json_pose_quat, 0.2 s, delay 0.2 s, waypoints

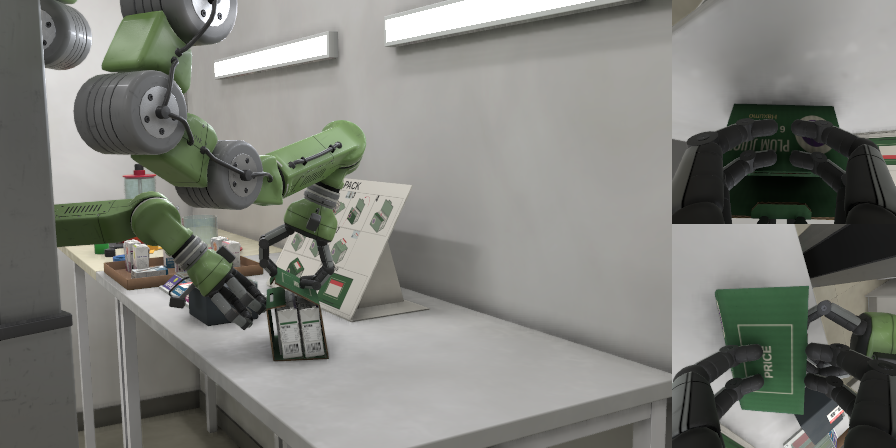R 362 -61 120, -31 26 -92, -70 59 40, 41, tips 18 -28 131, 18 29 130, -18 29 131, -18 -30 131. L 324 -30 57, 53 -44 -72, 64 77 0, 12, tips 18 14 131, 18 -14 130, -18 -15 130, -18 14 130. Base. Camera -484 -1061 387, 69 71 -13, 72 -70 -2
{"right": {"position": [0.362, -0.061, 0.120], "rotation": [0.086, 0.416, -0.886, -0.186], "gripper": 0.041, "thumb": [0.018, -0.028, 0.131], "index": [0.018, 0.029, 0.130], "middle": [-0.018, 0.029, 0.131], "ring": [-0.018, -0.030, 0.131]}, "left": {"position": [0.324, -0.030, 0.057], "rotation": [0.352, 0.314, 0.872, -0.128], "gripper": 0.012, "thumb": [0.018, 0.014, 0.131], "index": [0.018, -0.014, 0.130], "middle": [-0.018, -0.015, 0.130], "ring": [-0.018, 0.014, 0.130]}, "base": [0.000, 0.000, 0.000]}

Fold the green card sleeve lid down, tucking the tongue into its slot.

{"right": {"position": [0.363, -0.063, 0.121], "rotation": [0.074, 0.420, -0.890, -0.160], "gripper": 0.031, "thumb": [0.018, -0.024, 0.130], "index": [0.018, 0.023, 0.129], "middle": [-0.018, 0.022, 0.128], "ring": [-0.018, -0.022, 0.129]}, "left": {"position": [0.325, -0.030, 0.057], "rotation": [0.352, 0.314, 0.873, -0.128], "gripper": 0.013, "thumb": [0.018, 0.015, 0.130], "index": [0.018, -0.015, 0.130], "middle": [-0.018, -0.015, 0.132], "ring": [-0.018, 0.015, 0.130]}}
